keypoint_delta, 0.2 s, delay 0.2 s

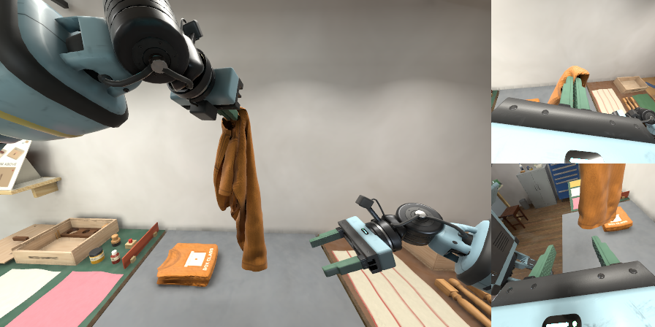R 178 301 320, -91 42 4, 3 -3 100, 70. L -33 -19 386, 34 35 87, 93 2 -37, 3. Base. Head 3 14. Camera 675, 0 24 97, 100 0 0

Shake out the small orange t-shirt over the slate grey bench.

R500500500 L513499498478501510467501507 B500500500 E500501
